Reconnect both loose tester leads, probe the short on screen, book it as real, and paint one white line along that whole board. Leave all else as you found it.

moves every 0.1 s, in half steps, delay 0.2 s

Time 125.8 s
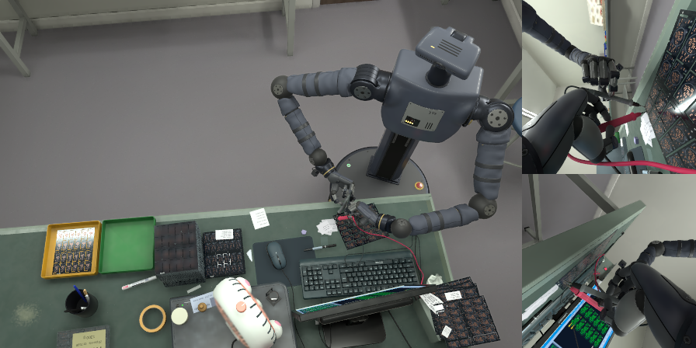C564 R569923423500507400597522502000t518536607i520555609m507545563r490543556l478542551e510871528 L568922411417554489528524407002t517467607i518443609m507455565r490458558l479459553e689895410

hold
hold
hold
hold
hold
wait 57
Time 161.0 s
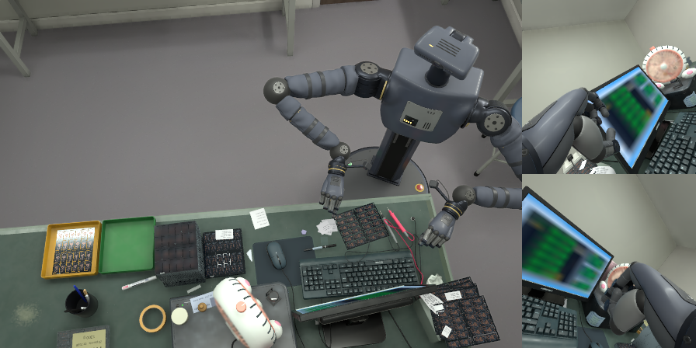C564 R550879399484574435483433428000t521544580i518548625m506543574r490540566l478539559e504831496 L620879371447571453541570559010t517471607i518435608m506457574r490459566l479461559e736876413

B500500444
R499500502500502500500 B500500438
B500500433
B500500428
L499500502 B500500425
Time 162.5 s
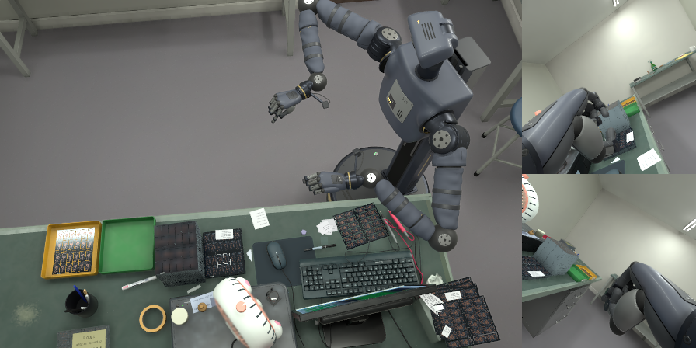C564 R501879500442574467435433463000t521544580i518548625m506543574r490540566l478539559e538831598 L528879430430571506571570511010t517471607i518435608m506457574r490459566l479461559e641877374

B500500434
B500500439
B500500445
R500498497 B500500452
B500500459
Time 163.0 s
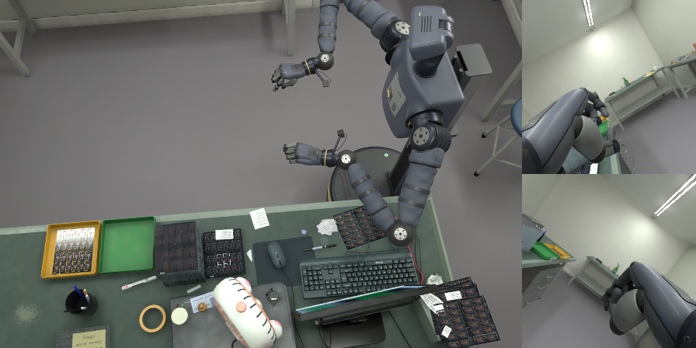C564 R504879536435574482428433481000t521544580i518548625m506543574r490540566l478539559e565831622 L513879461433571524571570493010t517471607i518435608m506457574r490459566l479461559e607877379

L500500497 B500500466
B500500474
B500500482
R500500497500498500500 L503500497 B500500490
hold
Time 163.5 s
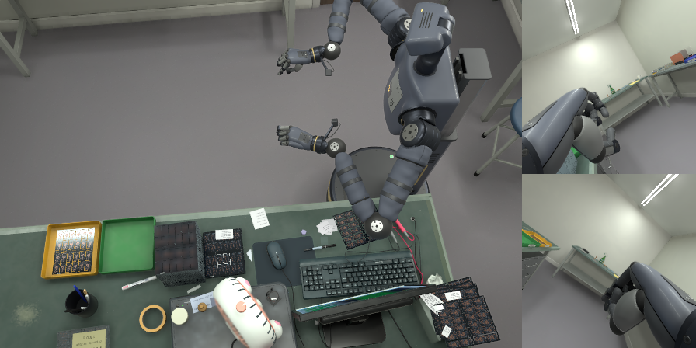C564 R509879554434574491426433491000t521544580i518548625m506543574r490540566l478539559e583831632 L508879479437571532570570484010t517471607i518435608m506457574r490459566l479461559e589877386

B505500500
B511500501
B518500501
B525500500
B531500500
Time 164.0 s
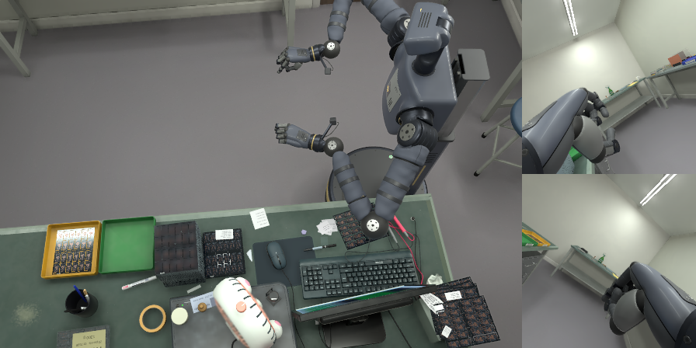C564 R507878555433574491427433491000t521544580i518548625m506543574r490540566l478539559e583831634 L505878480437570533569570483010t517471607i518435608m506457574r490459566l479461559e585877386

L497500500 B536500500
B542500500
B547500499
B552500499
B556500499
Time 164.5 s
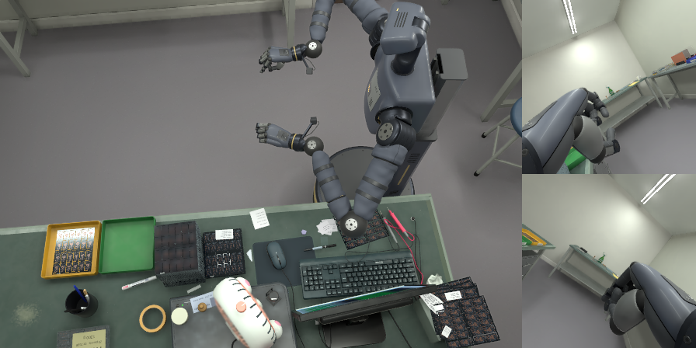C564 R488878556433574491426433491000t521544580i518548625m506543574r490540566l478539559e566831634 L486878481437570533569570483010t517471607i518435608m506457574r490459566l479461559e567876387

B561500499
B564500499
B567500499
B569500499
B571500499
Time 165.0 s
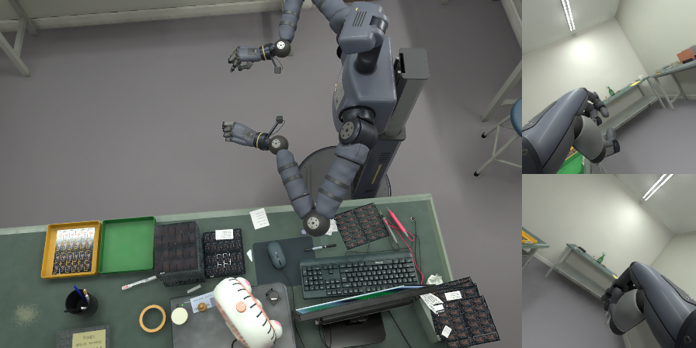C564 R455879558434574492426433491000t521544580i518548625m506543574r490540566l478539559e535831636 L454878483437571533569570483010t517471607i518435608m506457574r490459566l479461559e536876389

B573500499
B574500499
B574500499
B573500499
B572500499
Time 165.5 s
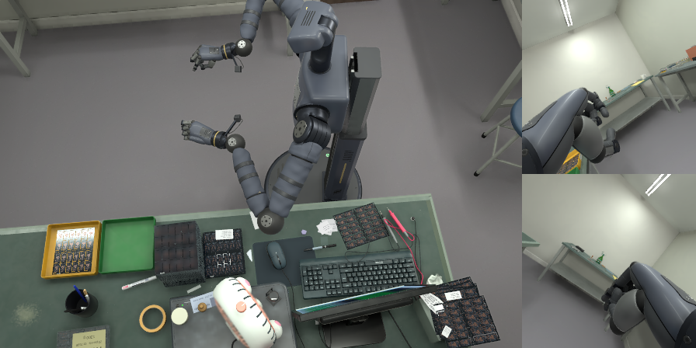C564 R416879561434574492426433491000t521544580i518548625m506543574r490540566l478539559e497831638 L414879486438571533569570482010t517471607i518435608m506457574r490459566l479461559e497876391

B571500499
B569500499
B566500499
B563500499
B559500499
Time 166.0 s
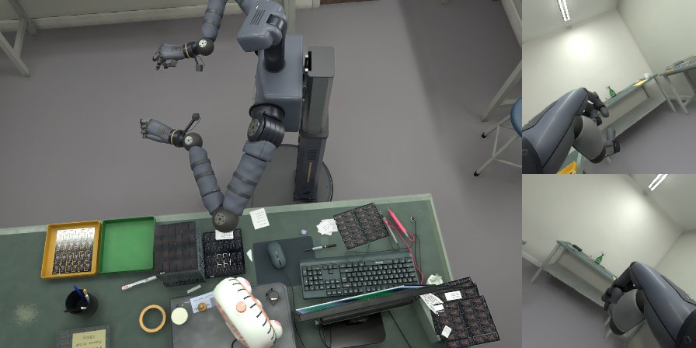C564 R378879564434574492426433492000t521544580i518548625m506543574r490540566l478539559e458831641 L376879488438571534569570482010t517471607i518435608m506457574r490459566l479461559e457876394

B555500499
B551500500
B546500500
B541500500
B535500499
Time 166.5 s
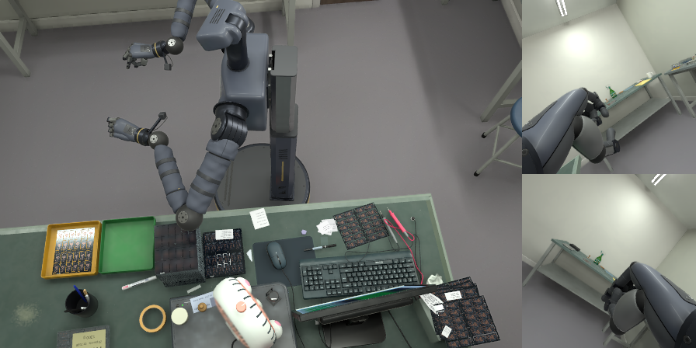C564 R348879566434574492426433492000t521544580i518548625m506543574r490540566l478539559e427831643 L345879491438571534569570482010t517471607i518435608m506457574r490459566l479461559e426876396

B529500499
B523500500
B517500500
B511500500
hold
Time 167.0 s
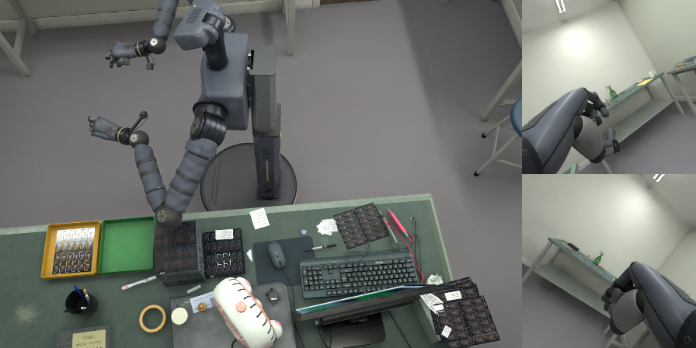C564 R331879567434574492426433492000t521544580i518548625m506543574r490540566l478539559e409831644 L329879492438571534569570482010t517471607i518435608m506457574r490459566l479461559e408876397

B501500503
B500500508
B501500515
B501500522
R497502497 L497502497 B502500528
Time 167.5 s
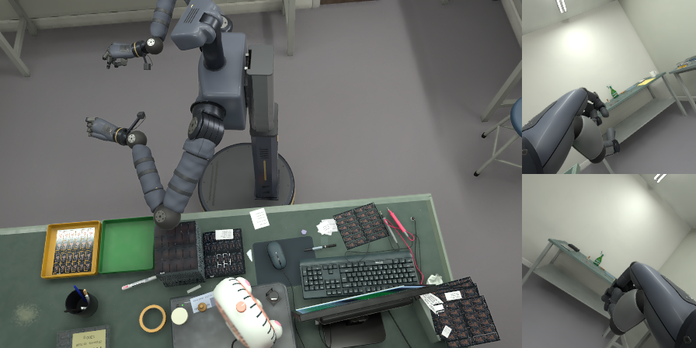C564 R329878565433574491426433491000t521544580i518548625m506543574r490540566l478539559e405831644 L328878490437571533569570483010t517471607i518435608m506457574r490459566l479461559e406876397

R500500497 L500500497 B503500533
B503500538
L501500498 B503500543
B503500548
B504500553
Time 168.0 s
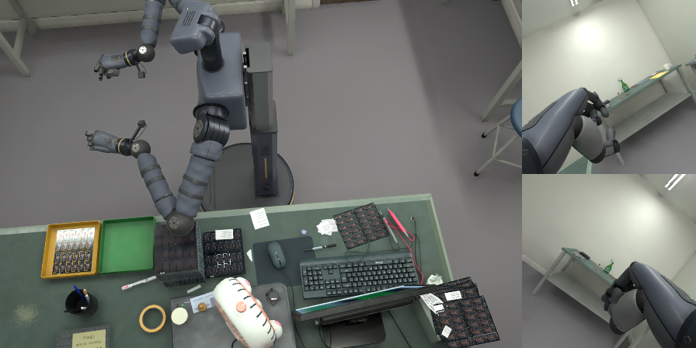C564 R323879549435574483428433482000t521544580i518548625m506543574r490540566l478539559e390831637 L330879474434571525571570491010t517471607i518435608m506457574r490459566l479461559e418876391

R500500497 B505500558
B505500563
B505500567
L501500498 B505500570
B505500573
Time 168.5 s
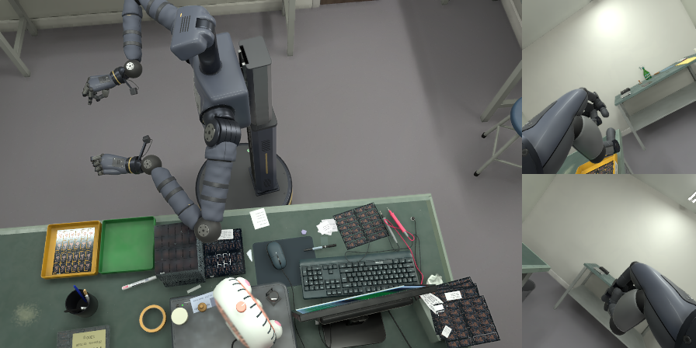C564 R316879518440574470433433467000t521544580i518548625m506543574r490540566l478539559e365831619 L340879446430571511571570507010t517471607i518435608m506457574r490459566l479461559e442876384

B506500576
B506500579
B506500582
B506500584
R503498500 L503498500500498500500 B507500585
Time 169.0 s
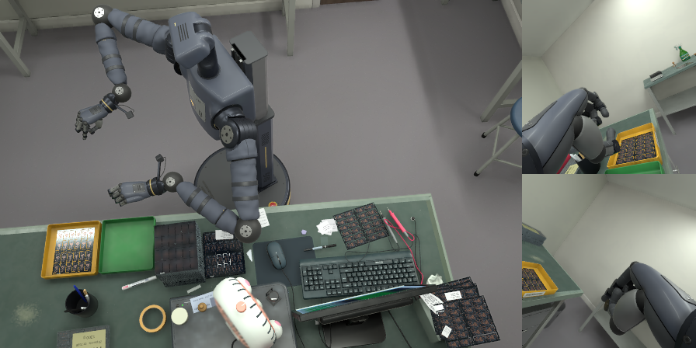C564 R319879477451574454445433450000t521544580i518548625m506543574r490540566l478539559e337831588 L361879414430571491567570526010t517471607i518435608m506457574r490459566l479461559e477876384

B507500586
B507500587
B506501588
B506501587
B507501586
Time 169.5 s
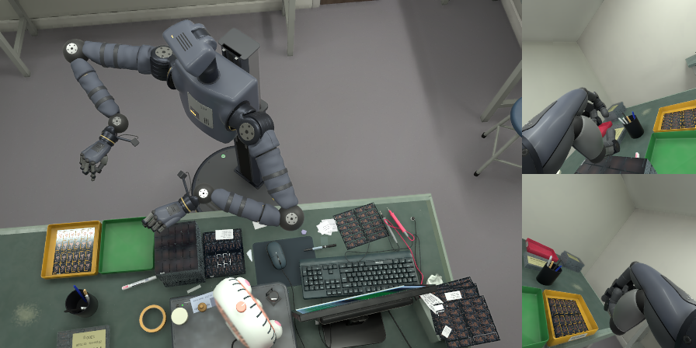C564 R335879433468574441464433435000t521544580i518548625m506543574r490540566l478539559e318831545 L395879387437571469555570547010t517471607i518435608m506457574r490459566l479461559e514876395

B507501584
B506501583
R500500500 B506501580
B506500578
B506500575
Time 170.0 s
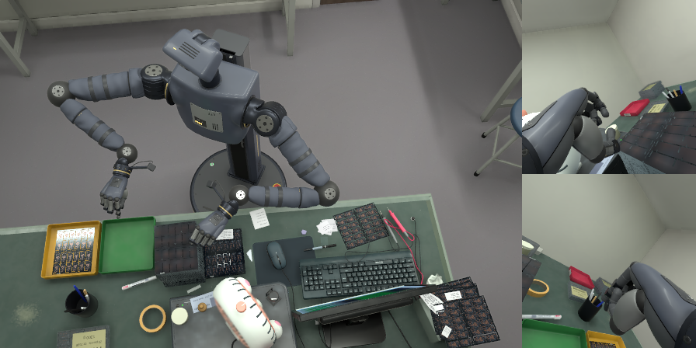C564 R364879397488574434486433427000t521544580i518548625m506543574r490540566l478539559e313831497 L436879372450571450537570561010t517471607i518435608m506457574r490459566l479461559e546876417

B506500572
B505500568
B505500564
L499500502 B504500560
R499500502 B504500555
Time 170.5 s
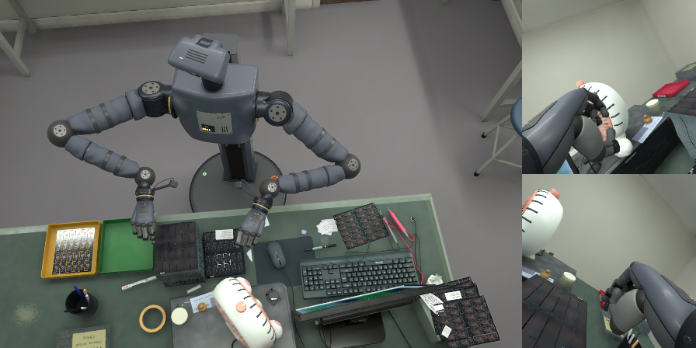C564 R397879374506574433506433426000t521544580i518548625m506543574r490540566l478539559e321831456 L473879370465571439519570569010t517471607i518435608m506457574r490459566l479461559e567876443

B504500550
B504500545
B503500540
B503500535
R499498502 L497498500500502500500 B502500529
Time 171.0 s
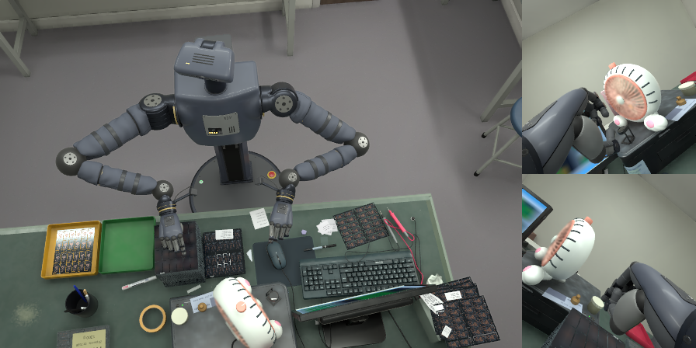C564 R424879365519574436521433429000t521544580i518548625m506543574r490540566l478539559e333831429 L498879375478571433506570572010t517471607i518435608m506457574r490459566l479461559e577876466

B502500523
R497500500 B501500517
R497500500 L497500500 B501500511
R497500500
hold
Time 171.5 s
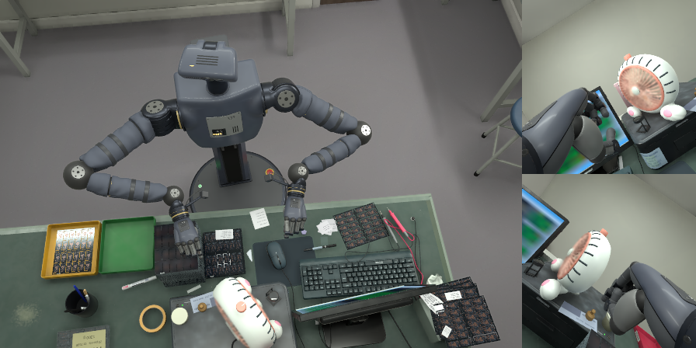C564 R436879362525574438527433431000t521544580i518548625m506543574r490540566l478539559e342831416 L510879379483571431500570572010t517471607i518435608m506457574r490459566l479461559e581876478

hold
hold
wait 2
Rt500500505i499506502m500500502
Rt498495524i499523504m499503517
Rt496473541i501543503m498522540
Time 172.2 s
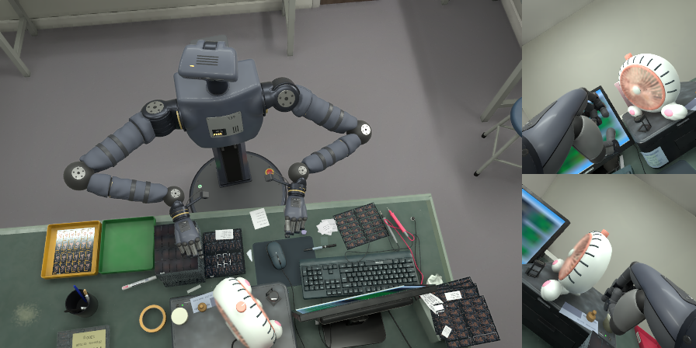C564 R437879362525574438527433431000t521544580i518548625m506543574r490540566l478539559e342831416 L510879379483571431499570572010t517471607i518435608m506457574r490459566l479461559e581877479

Rt494449537i505548499m499545545l501500500
Rt496452521i505534498m501554534
Ri505522496
Rt500486498i503512497m501524502
Ri502507498m501511499
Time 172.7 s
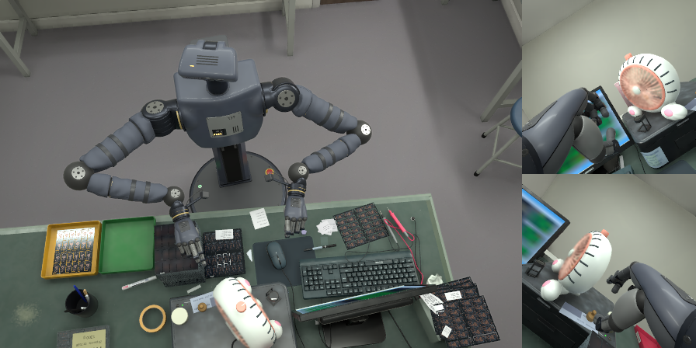C564 R437879362525574438527433431070t516502625i521594628m505582623r490540566l478539559e342831416 L510879379483571431499570572010t517471607i518435608m506457574r490459566l479461559e581877479

hold
hold
R483500499502500501500t500506501i500498501m500498500
R464500497506500502500t500509501i500491501m500491500
R438502494510500503500i500490501m500490500
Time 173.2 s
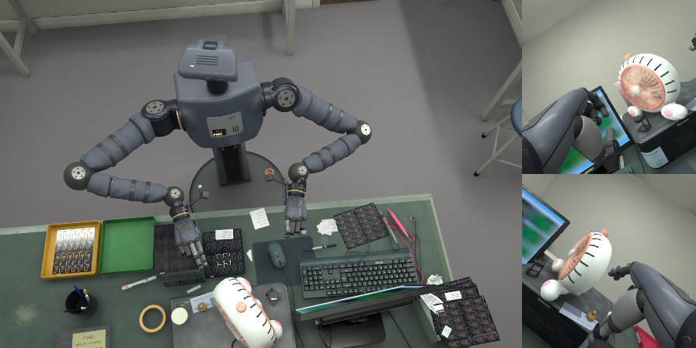C564 R437879362525574438527433431096t515488623i524606624m507606625r490540566l478539559e342831416 L510879379483571431499570572010t517471607i518435608m506457574r490459566l479461559e581877479

R415502491512500504500t499504501i500499500m500499500e434524585
R402502488513502506500t499509501i500498500m500498500r500500498l501501499
R396502488516502505500t499505500i500494500m500493500r500500501l501500500
R398502487516500505500t500508500i500489500m500489500r500500501
R398504487516500505500t500499500i501500500m500499500r500500501
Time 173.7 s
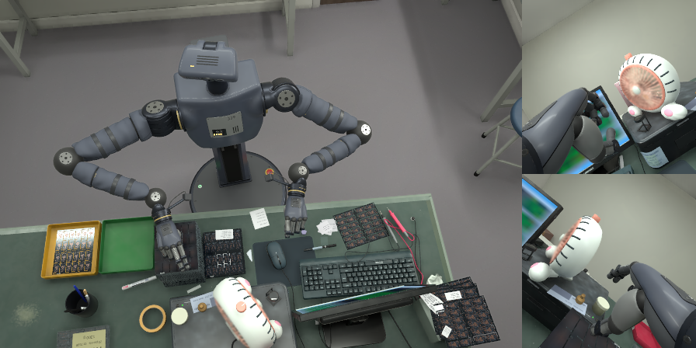C564 R419880360521581445529441425086t515498625i524599626m507599626r490540566l478539559e328835433 L510879379483571431499570572010t517471607i518435608m506457574r490459566l479461559e581877479

R398504487515502507500t500506500i500498500m500498500r500500498l500501499
R396502488515502507500i500494500m500493500r500500499l500501500
R396506488515500507500t500509500i500490500m500488500r500500501
R398510487516500505500t500509500i500490500m500488500r500500501l500500501
R404526485519502508500t500509500i500490500m500493500
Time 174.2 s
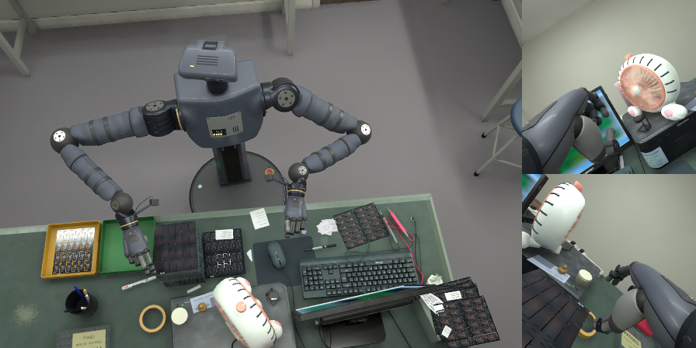C564 R390881357516589457531454417068t515507625i524590626m507590626r490540565l479539559e319841456 L510879379483571431499570572010t517471607i518435608m506457574r490459566l479461559e581877479

R413544484521502509500t500509500i500489500m500495500
R429564484522500510500t500508500i500494500m500494500
R445580482524500509500i500494500m500491500
R458592482524502509500t500504500i500494500m500494500
R468594482521502509500t500505500i500493500m500494500
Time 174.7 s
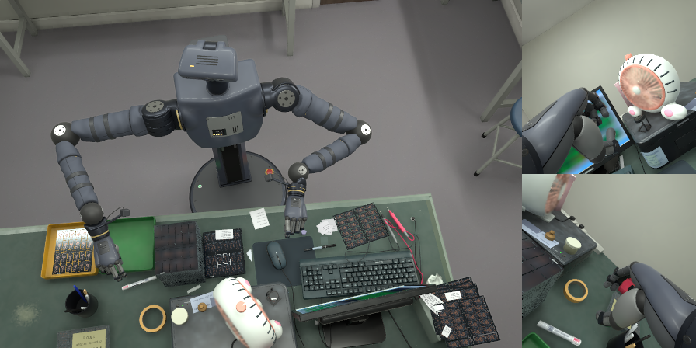C564 R365890354510596473532472410041t515519625i524574626m507577626r490540566l479539560e318842460 L510879379483571431499570572010t517471607i518435608m506457574r490459566l479461559e581877479

R479586488515502507500t500502499i500498499m500499499
R486574492509502505500t501507498i500496499m500496499r500500499l500500499
R491564495505500504500t500503500i500499500m500497500r499500500l500499500
R496558499503500503500t500505500i500497500m500498500r500500499
R497556500t500507499i499496499m500497499r500501498l501500498
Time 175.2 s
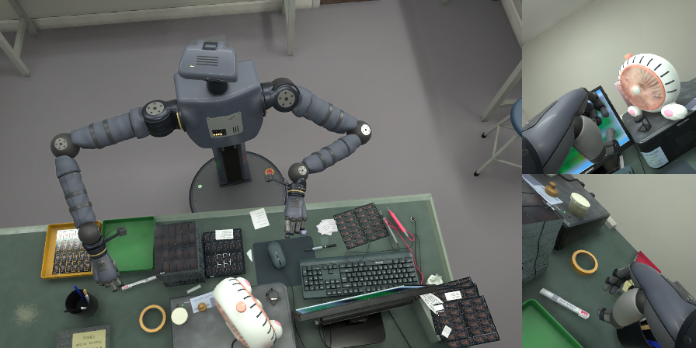C564 R357914350504599490532489406028t515525624i524568625m507569625r490540566l479539560e321840448 L510879379483571431499570572010t517471607i518435608m506457574r490459566l479461559e581877479

R498554499t500499500i500501500m500499500r501500500l501500500
R500548500i500501500r500500501
R500538500500500500500m500501501
R500522500
hold
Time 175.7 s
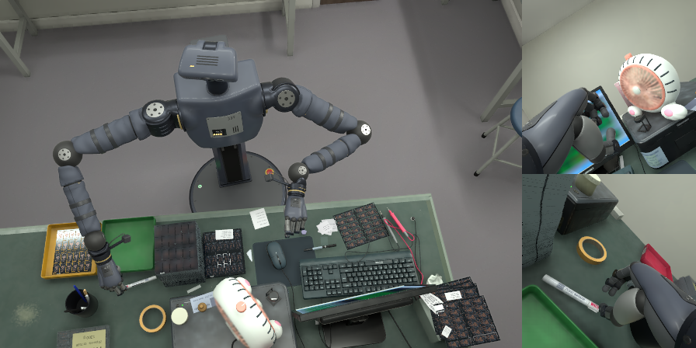C564 R356929350503600491532491406021t515529624i524566625m507566625r490540565l479539559e324842441 L510879379483571431499570572010t517471607i518435608m506457574r490459566l479461559e581877479

hold
hold
hold
R500508500504500501500
R498518499509500502500
R498526496510500503500
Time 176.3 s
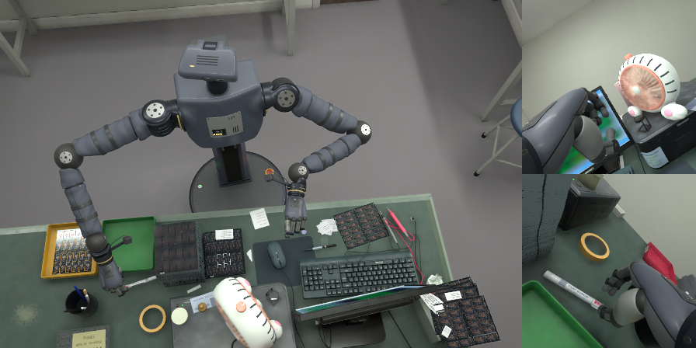C564 R356932350503600491532491406024t515527624i524566625m507566625r490540566l479539560e325843440 L510879379483571431499570572010t517471607i518435608m506457574r490459566l479461559e581877479

R495528496511502506500
R497524497507502503500
R498518499
R500516500
R500514500
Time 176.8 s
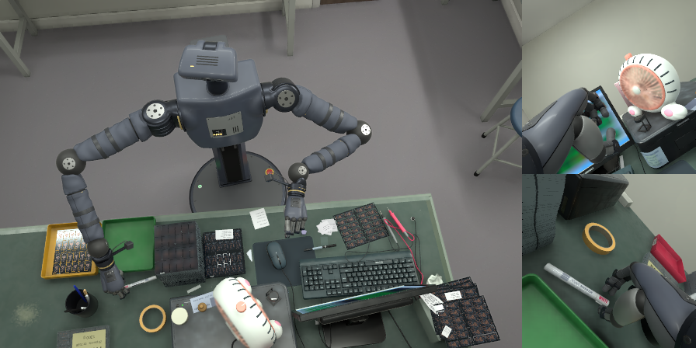C564 R356938350500600500532500405024t515527624i524566625m507566625r490540566l479539560e327844434 L510879379483571431499570572010t517471607i518435608m506457574r490459566l479461559e581877479

R499510502
hold
hold
hold
R500502500t500503500m500498500
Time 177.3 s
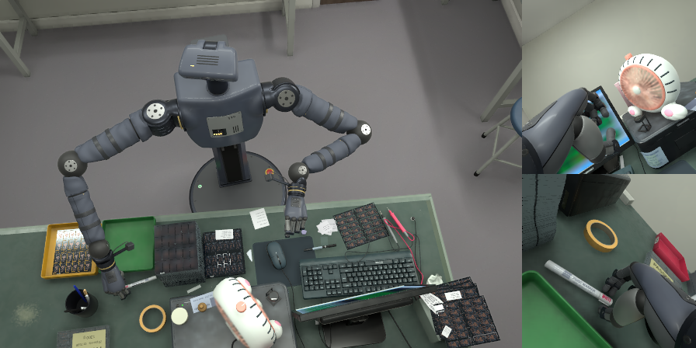C564 R356940350500600500532500405024t515527624i524566625m507566625r490540566l479539560e328845433 L510879379483571431499570572010t517471607i518435608m506457574r490459566l479461559e581877479

R500500500t501509498i500497499m500496498r500500498l500501498
Rt501515496i499494498m499493497r500500497l500500497
Rt502517495i499492498m499493497l501500497
Rr500500497l501500497
Rt500506498r500500497
Rt500507498m500495499l500500498
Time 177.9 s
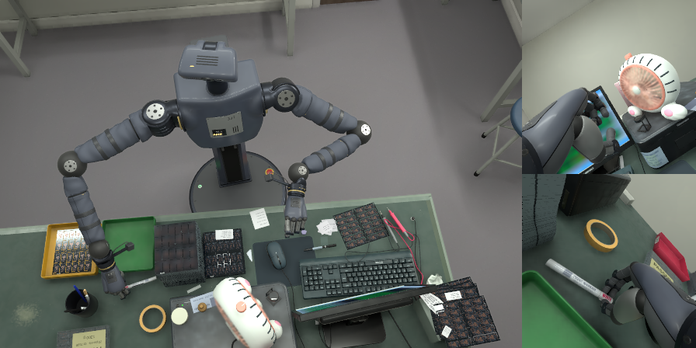C564 R356940350500600500532500405008t516538622i523561624m506561623r490540563l479539557e328845433 L510879379483571431499570572010t517471607i518435608m506457574r490459566l479461559e581877479

Rt500508498i499495499r500500497l500500498
Rt501509497m500494499l500500498
Rt501510497i500495499r500501497l500501498
R499496502i500494499m500494498l500501498
R499488502t501510497r500501498
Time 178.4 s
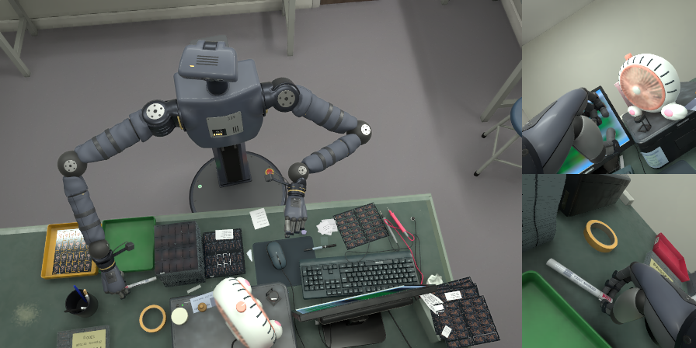C564 R356940350500600500532500405007t516538622i523561624m506560624r490540559l479539553e328845433 L510879379483571431499570572010t517471607i518435608m506457574r490459566l479461559e581877479

R500478500t500508498r500501499l500501499
R500472500t499502499i500497499m500497499r499502499
R500472500t499501500i500499500m500498500r499501501l500500501
R500474500m500499500r500500502l500500502
R500484500t500503500m500498500r500499503l501499503
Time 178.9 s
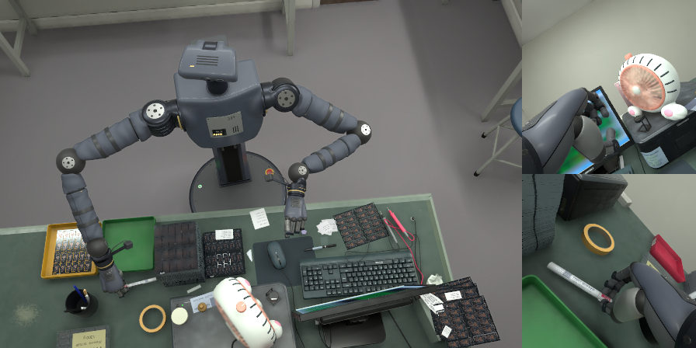C564 R355935350500600500532500405006t516538623i524559625m506559624r490542557l478541552e327843435 L510879379483571431499570572010t517471607i518435608m506457574r490459566l479461559e581877479

Rt500503500i500498500
Rt501503499i500498499m500498499
Rt500498502i500499501m500499501r500499506l500499505
Rt500499502i500497501m500497501r500499506l500499505
Rt499499502i500498501
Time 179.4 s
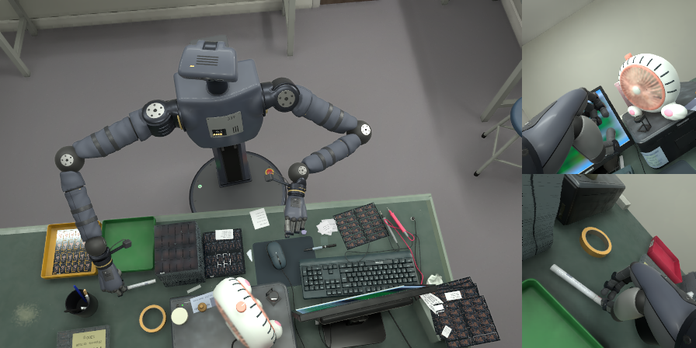C564 R355933350500600500532500405000t516541622i523557624m506557624r490541560l479540555e326843437 L510879379483571431499570572010t517471607i518435608m506457574r490459566l479461559e581877479

Rt500504500i500495500m500496500
Rt500502500m500499500
Rt501508497i499496498m500497498r500500499l500500499
R504500501501500498500t500506498m500498499
R507498501503502493500t500501499i500500499m500500499
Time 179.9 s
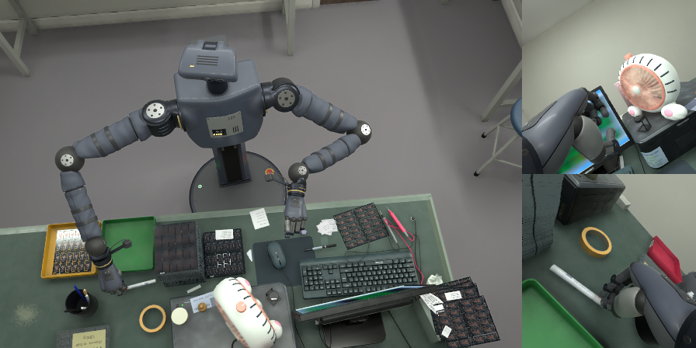C564 R355933350500600500532500405000t515542624i524553626m506553625r490540566l479539559e326843437 L510879379483571431499570572010t517471607i518435608m506457574r490459566l479461559e581877479

R512494502506504487500t500492501i500506501m500506501r500500501l501500501
R516492503507504482500t500490501i501507501m500507501
R519492502508504481500t500489501i500508501m500509501
R519492502509504479500t500492500i500506500m500507500
R519492502509504479500t500494500i500506500m500506500
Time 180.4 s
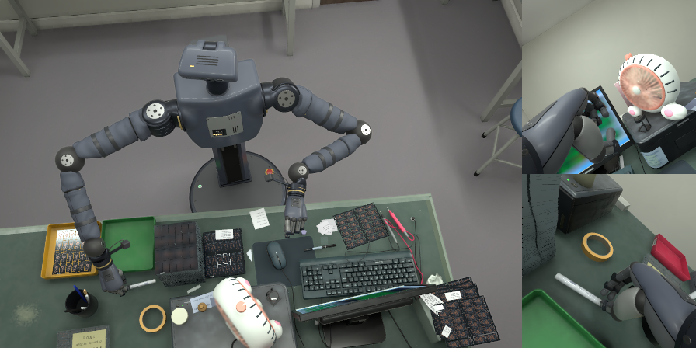C564 R359931350511599504529501404007t515536624i524558625m506558625r490540566l479539560e326843437 L510879379483571431499570572010t517471607i518435608m506457574r490459566l479461559e581877479

R520492503509506479500t500494500i500506500m500506500
R519492502508506481500t500494500i500506500m500506500
R514494501505504484500t500495500
R509496502503502490500
Ri500501500
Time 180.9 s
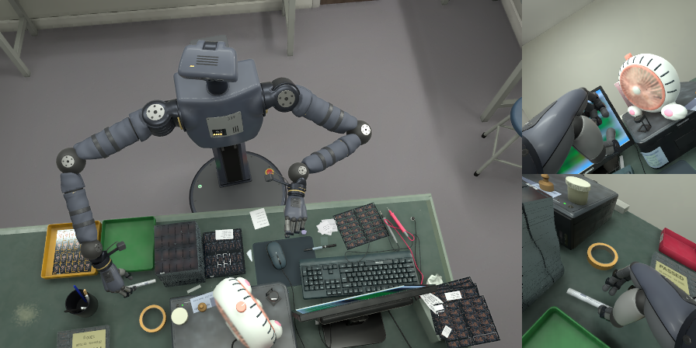C564 R365929351529595510525503403026t515526624i524567625m506568625r490540566l479539560e326845436 L510879379483571431499570572010t517471607i518435608m506457574r490459566l479461559e581877479

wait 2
Ri500501500
Rt500496501i500506501m500496498
Rt500485502i498518502m499484487
Rt500473501i495526501m499474467
Rt500469498i493528498m500480461
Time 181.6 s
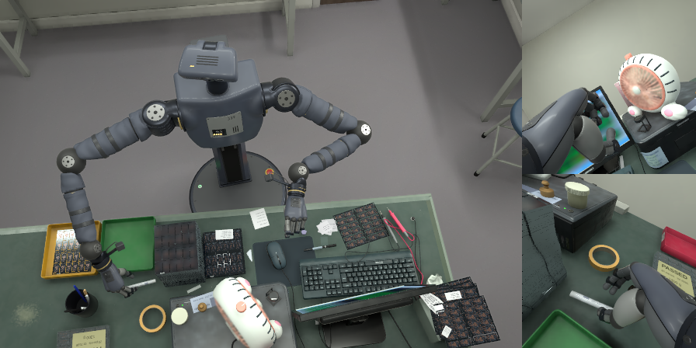C564 R366929351532594511525503403032t515523625i524572626m506567624r490540566l479539560e326845436 L510879379483571431499570572010t517471607i518435608m506457574r490459566l479461559e581877479

Rt500477496i494520496m501491468
Ri496511497m501499480
hold
Rm500500495
hold
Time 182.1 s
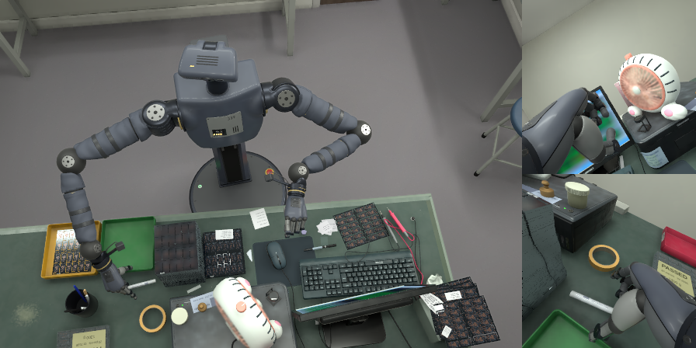C564 R365929351532594511525503403070t515489623i516604624m506544578r490540566l479539560e326845436 L510879379483571431499570572010t517471607i518435608m506457574r490459566l479461559e581877479

Rm500500499
Rt500510502i499491502
R500504500t501516501i500483500
R500506500t500517496i500484498
R500506500t500513491i500488492
R500504500t501513483i501488483
Rt501510487i501489486
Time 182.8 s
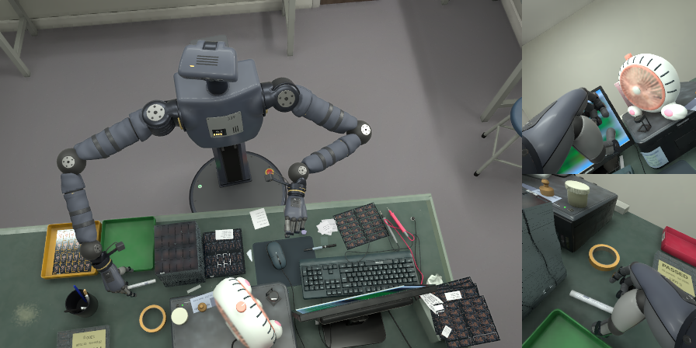C564 R365930351532594511525503403049t515503624i515590624m506544574r490540566l479539560e327846436 L510879379483571431499570572010t517471607i518435608m506457574r490459566l479461559e581877479

R500502500t501512491i501490491
R500504500t501511497i501490498
Rt501511499i501489500
R500502500t500501499i500498499
R500502500t500506498i501494497m500500498r500500498l500501498
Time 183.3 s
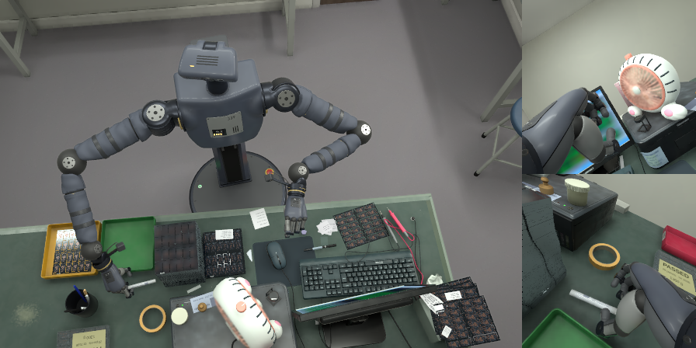C564 R365931351532594511525503403023t517520607i516573608m506544574r490540566l479539560e327846436 L510879379483571431499570572010t517471607i518435608m506457574r490459566l479461559e581877479

R502504501t500500499i500497500m500499500r500501500l500501500
R502504501t500502500i500496500r500501500l500501500
R500504500t501505498i502490497m500500499r500500499l500500499
Rt500502501i500499500m500501500r500499500l500499500
R500502500t501505498i501494498m500501499r500499499l500499499
